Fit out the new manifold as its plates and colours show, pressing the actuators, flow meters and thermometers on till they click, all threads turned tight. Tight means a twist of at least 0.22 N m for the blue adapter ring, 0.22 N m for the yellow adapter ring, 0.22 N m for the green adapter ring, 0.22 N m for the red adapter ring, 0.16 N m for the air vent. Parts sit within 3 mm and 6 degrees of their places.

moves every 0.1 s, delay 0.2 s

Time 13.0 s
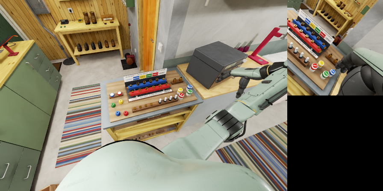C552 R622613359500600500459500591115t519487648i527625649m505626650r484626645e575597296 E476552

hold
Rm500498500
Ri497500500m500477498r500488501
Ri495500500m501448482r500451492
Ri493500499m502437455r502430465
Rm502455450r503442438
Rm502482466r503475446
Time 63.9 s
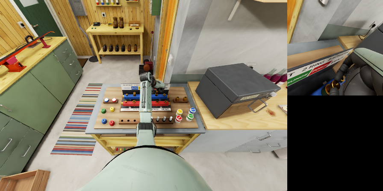C549 R527668412501600501588498547007t522537628i524573630m508554576r487551568e500642313 E507549

R500507500
R500510500
R500513500
R499516500
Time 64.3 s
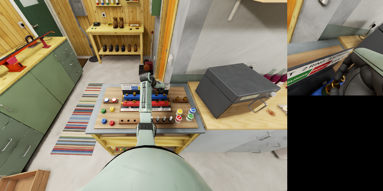C549 R527668412502600501588498547007t521537628i525573631m508554576r487552568e500642313 E507549

R499518500
R500518501
hold
R499509500
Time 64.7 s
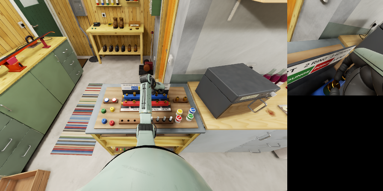C549 R527672412502600502588498547007t521537628i525573631m508554576r487552567e500643312 E507549

hold
hold
R500505500t502513495i502487494
R500501500t500501500i500499500
Rt500499500i500501500
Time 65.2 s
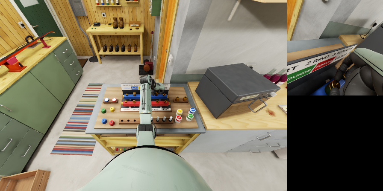C549 R527673412502600502588498547007t521537628i525573631m508554576r487552567e500643312 E507549

R500501500
R500499500t500499500i500501500
R500497500t500498500
R500491500t500494501i499505499m500500501r500500501
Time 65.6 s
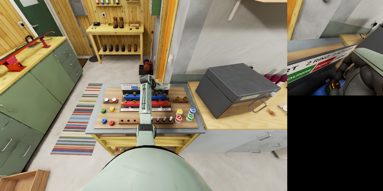C549 R527673412501600501588498547009t521536628i525575631m508554576r487552567e500643311 E507549

R499485499t501491501i498510499m500499506r500498505
R495483494t501495500i498508500m500498509r500497508
R491485488t501500499i499503500m500498509r500497508
R488490483m500500507r500499506
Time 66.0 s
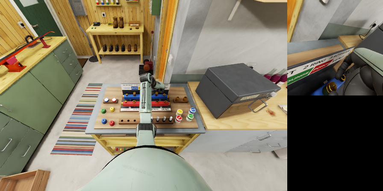C549 R526667410501600501588498547021t522528629i523584630m508552582r487549572e499642312 E507549

R486493481t500501500r500500504
R488496484m500501503
R491497489
R495499494r500500501
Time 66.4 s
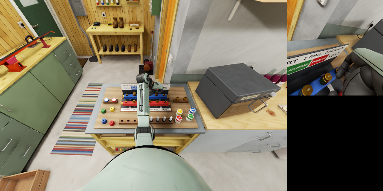C549 R521664403502600502588498547019t522530628i523583630m508552589r487548579e497646307 E507549

hold
hold
hold
hold
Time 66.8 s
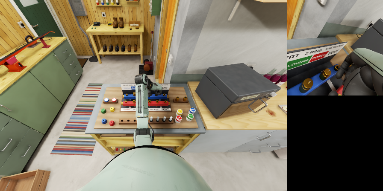C549 R520663401502600501588498547019t522530629i523583630m508552590r487548580e496646307 E507549

hold
Rt501497505i499504507m499500505
Rt501487515i501517517m498506526
Rt502471519i503531518m498533551
Rt498467513i505531510m501560550
Rt497474504i506521502m501559530
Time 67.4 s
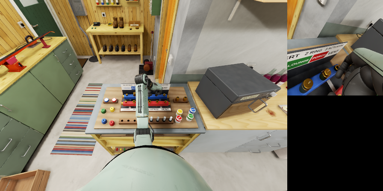C549 R520663402501600501588498547036t523521640i523597644m506554609r487548580e496646307 E507549

Rt497487499i505509499m501540507
Rt498494498i503503499m501519500
Rt499497499
hold
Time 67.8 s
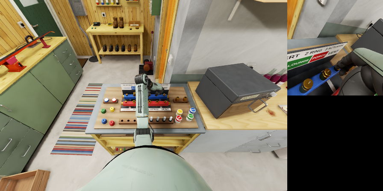C549 R520663402501600501588498547113t520490648i530623650m508621650r487548580e496646307 E507549

hold
R492496500500495500500t500508501i501501499m500497500
R483492501500490500500t500511501i501497499m500493500
R472489501500485500500t500513501i501495499m500490500
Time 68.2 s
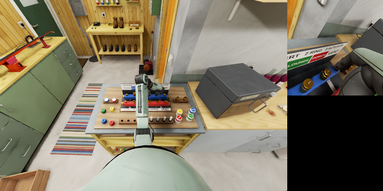C549 R518663402501600501587498549114t519489648i530620651m508625650r487548580e496646306 E507549

R464486501500480500500t500511500i500493499m500490500
R456485501500475500500t500511500i500492499m500490500
R451485501500473500500t500511500i500491500m500490500
R449486501500472501500t500511500i500490500m500489500
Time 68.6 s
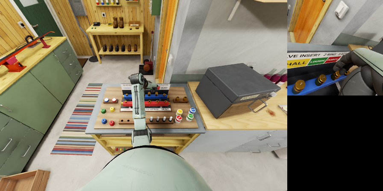C549 R503657402502600501569498573087t520505649i531611650m508612650r487548580e492647305 E507549

R449487502500471501500t500511500i500490500m500489500
R448489502500471501500t500510500i500489500m500489500
R448492502500471501500t500502500i500489500m500489500
R447495502500470501500t500501500i500495500m500495500
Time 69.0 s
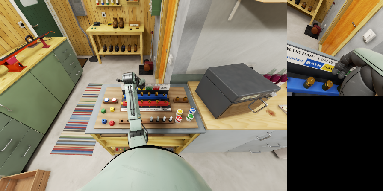C549 R480651403501600502531498595060t519519649i531598650m508598650r487548580e487647305 E507549

R447497502500470501500t500497500i500499500m500500501
R447500502500471501500t500510499i500496499m500496499r500500499
R448504502500471501500t500501500i500498500m500498500r499500500
R450513502501472501500t500502500r499500500
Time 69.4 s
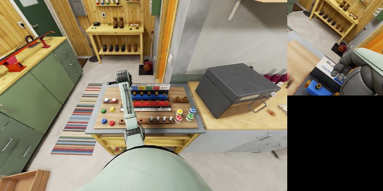C549 R457650404500600502487498599053t520520649i531592650m508593650r487548580e483645307 E507549

R455524501501474501500t500498500r500500501
R458532501500476501500r501500500
R459534502500477501500
R459535502500478501500
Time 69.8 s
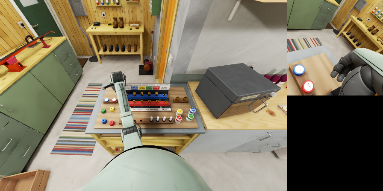C549 R437659405500600502449498586050t519522648i531590650m508591650r486548580e479643308 E507549

R460535501500478501500
R464532501500480502500
R469527501500483502500
R478520501501487501500
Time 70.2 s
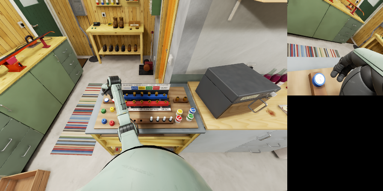C549 R419673405499600501424498565050t519522648i531590650m508591650r487548580e475640311 E507549

R485514501501491501500
R493508500
R498502500500499500500
hold
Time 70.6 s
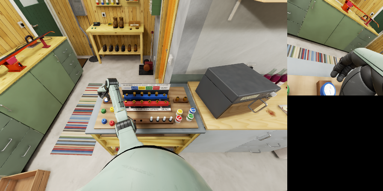C549 R412680406498600502415497553050t519522648i531590650m508591650r487548580e472636314 E507549

hold
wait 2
R501506500t500503500i500496500m500496500
R502512500t500504500i500495500m500495500
R502513500t500504500i500495500m500495500
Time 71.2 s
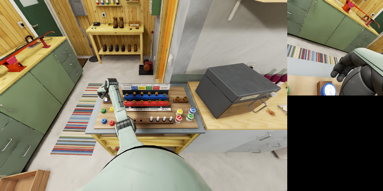C549 R412680406498600502415497553050t519522648i531590650m508591650r487548580e472636314 E507549

R501509500t500504500i500495500m500495500
R500505500i500495500m500495500
Rt500503500i500495500m500495500
Rt500504500i500495500m500495500
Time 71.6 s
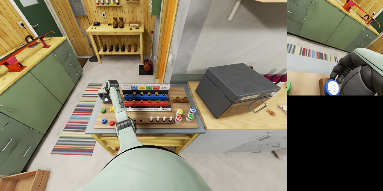C549 R412684406498600502415498553039t520526648i531583650m508584650r487548580e473637314 E507549

Rt500499500i500499500m500495500
Rt500502500i500498500m500499500
Rt500508499i500496499m500498499r500500498
Rt501513498i499494498m500496498r500500496
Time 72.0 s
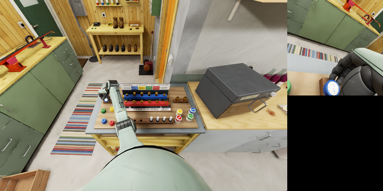C549 R412684406498600502415498553036t520525649i531580650m508579650r487548580e473636314 E507549

Rt501514497i499494498
R500499500t501514498i499493499m500494498r500500496
R500494500i499493499r500500497
R500487500t501513498r500500497
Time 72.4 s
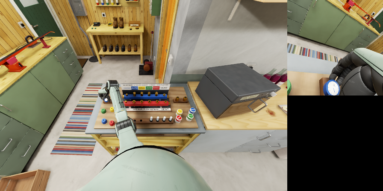C549 R412684406499600501415498553033t520528648i531580650m508579650r487548575e473637314 E507549

R502482500r500501497
R509479501500498501500
R518479503500495500500r500501497
R531480505500492500500
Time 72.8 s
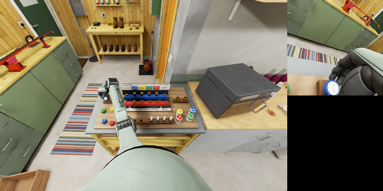C549 R414677406498600502415497552033t520528649i531579650m508579650r487549571e473636315 E507549

R541481506500490500500r500501497
R546482506499488500500
R548481506499487500500
R548481507499488500500r499501499
